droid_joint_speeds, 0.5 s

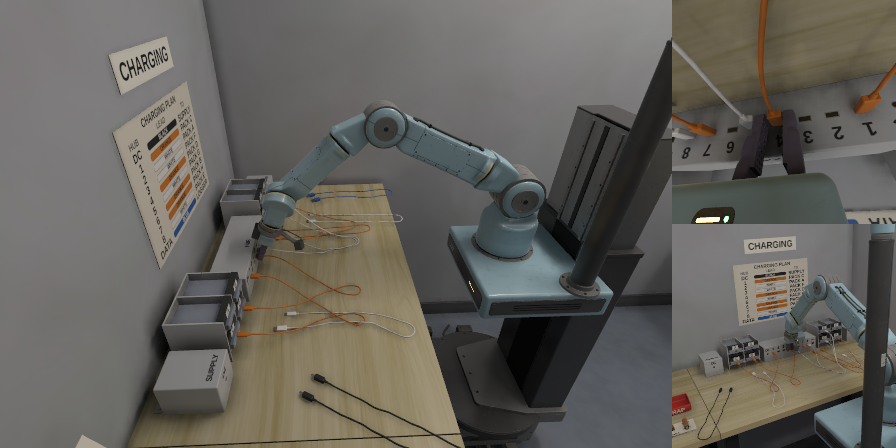R joints 2 58 5 75 -17 29 -1, 759 4 55, 38 0 -93, -1 100 0, 18. Torso joints 527. Base. Camera 555 872 707, -1 -84 -54, -100 3 -2

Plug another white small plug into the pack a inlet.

[-0.09, -0.18, -0.04, 0.23, 0.02, -0.05, 0.09, 0.75, 0.000, 0.000, 0.000, 0.000]
